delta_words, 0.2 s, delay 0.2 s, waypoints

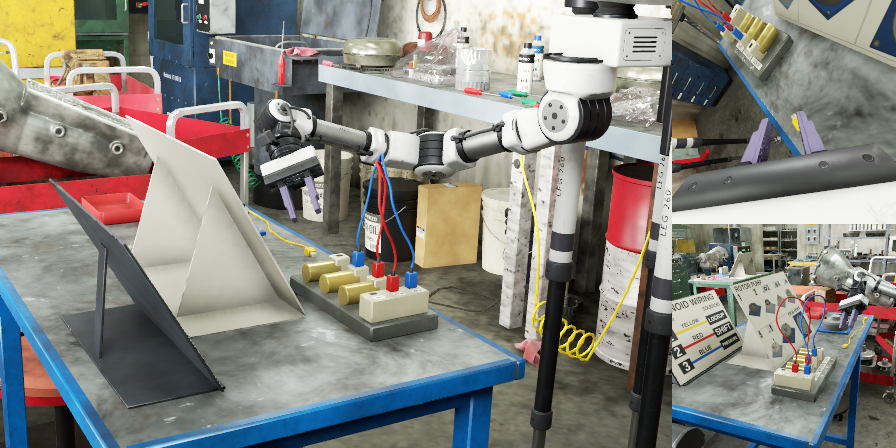R -46 444 1683, 29 67 -68, -92 40 -1, 36. Base. Camera 527, 1 27 96, 100 -3 0

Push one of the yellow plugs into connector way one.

R left 2 down 34 away 24 tipnear 9 ccw 19 tipleft 20 B500500500
